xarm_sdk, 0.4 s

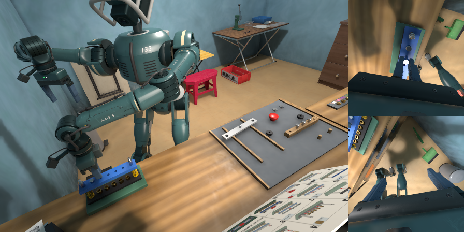R 329 -255 310, 0 0 -100, 0 -100 0, 110. L 537 -49 132, 1 -1 -100, -79 -62 0, 14. Base. Camera 822 352 623, -76 -24 -60, -20 97 -13
right.set_servo_cartesian([329.4, -254.7, 310.0, 180.0, 0.0, 0.0])
right.set_gripper_position(850)
left.set_servo_cartesian([536.9, -49.5, 131.8, -179.8, -0.6, -51.9])
left.set_gripper_position(106)
base.move(0.0, 0.0, 0.0)

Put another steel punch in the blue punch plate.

left.set_servo_cartesian([537.6, -50.1, 122.4, -179.8, -0.6, -51.9])
left.set_gripper_position(59)
base.move(0.0, -0.1, 0.0)
